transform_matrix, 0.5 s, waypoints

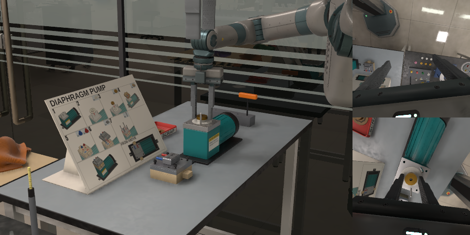R 511 -240 149, 1 0 -100, -100 5 -1, 44. L 377 460 532, 0 0 -100, 0 100 0, 128. Base. Camera 198 1347 640, 24 -93 -30, -97 -25 0
right matrix: -0.045 -0.999 0.005 0.511 -0.999 0.045 -0.001 -0.240 0.001 -0.005 -1.000 0.149; gripper: 0.044
left matrix: -1.000 -0.001 -0.002 0.377 -0.001 1.000 -0.002 0.460 0.002 -0.002 -1.000 0.532; gripper: 0.128
base: 0.000 0.000 0.000

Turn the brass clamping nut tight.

right matrix: 0.814 -0.581 0.001 0.511 -0.581 -0.814 0.001 -0.239 0.000 -0.002 -1.000 0.149
left matrix: -1.000 -0.001 -0.002 0.377 -0.001 1.000 0.000 0.460 0.002 0.000 -1.000 0.533
